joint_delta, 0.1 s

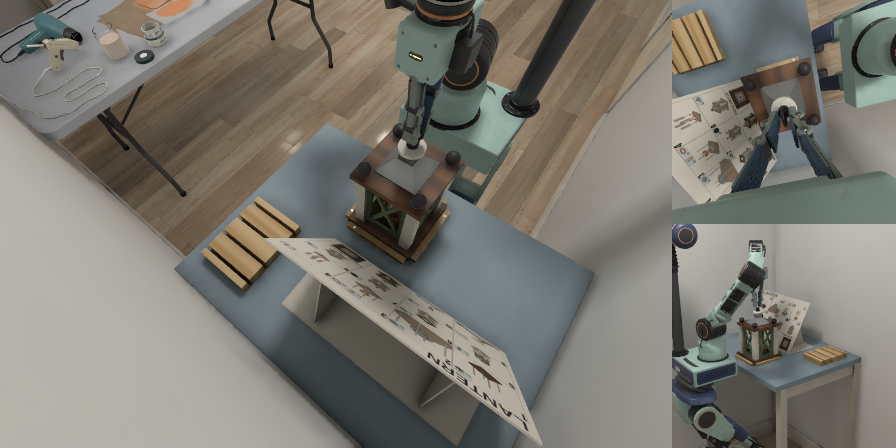R joints 76 45 127 113 -35 97 -34, 322 46 298, 0 0 -100, -100 1 0, 18. Torso joints 284. Base. Camera 692 203 698, -33 -33 -88, -63 78 -6

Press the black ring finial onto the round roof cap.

R499495506483505514497500 B500500500
